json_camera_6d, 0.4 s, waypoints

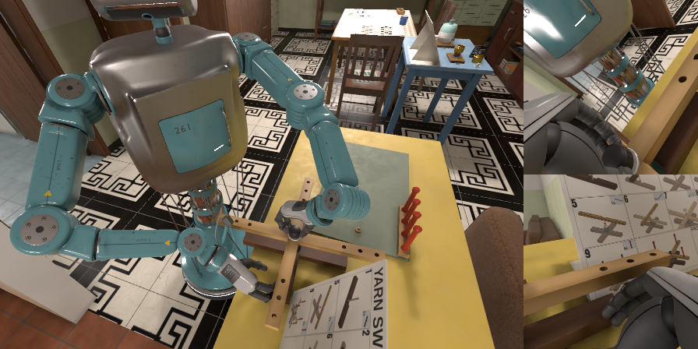R 17 268 657, 65 29 70, 45 60 -67, 39, tips 15 20 124, 21 73 125, 4 74 125. L 89 148 668, 4 72 69, 83 37 -43, 23, tips 16 -27 124, 21 -66 125, 4 -65 125. Base. Camera 678, -4 -72 -69
{"right": {"position": [0.017, 0.268, 0.657], "rotation": [0.611, -0.748, -0.259, 0.447, 0.596, -0.668], "gripper": 0.039, "thumb": [0.015, 0.020, 0.124], "index": [0.021, 0.073, 0.125], "middle": [0.004, 0.074, 0.125]}, "left": {"position": [0.089, 0.148, 0.668], "rotation": [0.563, -0.584, 0.585, 0.826, 0.365, -0.430], "gripper": 0.023, "thumb": [0.016, -0.027, 0.124], "index": [0.021, -0.066, 0.125], "middle": [0.004, -0.065, 0.125]}, "base": [0.000, 0.000, 0.000]}

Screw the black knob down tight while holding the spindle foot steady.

{"right": {"position": [0.017, 0.271, 0.661], "rotation": [0.619, -0.740, -0.264, 0.443, 0.606, -0.660], "gripper": 0.039, "thumb": [0.015, 0.020, 0.124], "index": [0.019, 0.073, 0.126], "middle": [0.004, 0.074, 0.125]}, "left": {"position": [0.090, 0.148, 0.668], "rotation": [0.562, -0.587, 0.582, 0.826, 0.362, -0.432], "gripper": 0.022, "thumb": [0.016, -0.027, 0.124], "index": [0.021, -0.066, 0.125], "middle": [0.004, -0.066, 0.125]}, "base": [0.000, 0.000, 0.000]}
